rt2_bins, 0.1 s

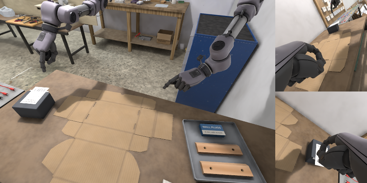R 309 -326 199, 0 0 -100, 100 0 0, 0, tips 33 78 95, 26 110 121, 5 40 64, -11 37 59, -27 36 54. L 126 241 106, 12 -33 -94, -72 62 -31, 0, tips 33 -78 94, 26 -110 121, 5 -40 64, -11 -38 59, -27 -36 54. Base. Camera 660 284 561, -66 -31 -69, -43 90 1

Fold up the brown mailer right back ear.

0 134 135 116 132 123 134 255 128 128 128 128 128 128 128 128 128 128 128 128 128 128 128 133 128 115 128 128 126 255 128 128 128 128 128 128 128 128 128 128 128 128 128 128 128 128 128 128
